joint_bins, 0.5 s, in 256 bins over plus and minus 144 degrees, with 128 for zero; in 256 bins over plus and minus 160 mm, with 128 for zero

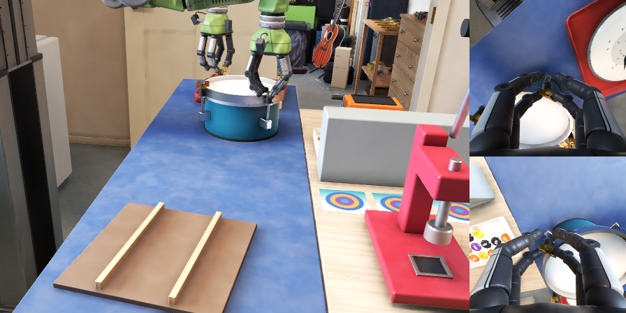R joints -8 24 45 31 137 124 -20, 624 -122 146, 0 0 -100, -96 26 0, 15, tips 18 -16 147, 18 15 147, -18 16 147, -18 -16 147. L joints -14 -21 75 55 127 139 17, 470 104 146, 0 0 -100, 55 84 0, 16, tips 18 16 147, 18 -16 146, -18 -16 147, -18 16 146. Torso joints 835. Base. Camera 625 -1258 459, -6 92 -40, 100 8 4

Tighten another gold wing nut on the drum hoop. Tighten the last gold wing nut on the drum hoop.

128 127 127 131 127 130 140 31 128 128 128 128 128 128 128 128 128 128 128 128 128 128 130 126 129 126 116 31 128 128 128 128 128 128 128 128 128 128 128 128 128 128 128 128
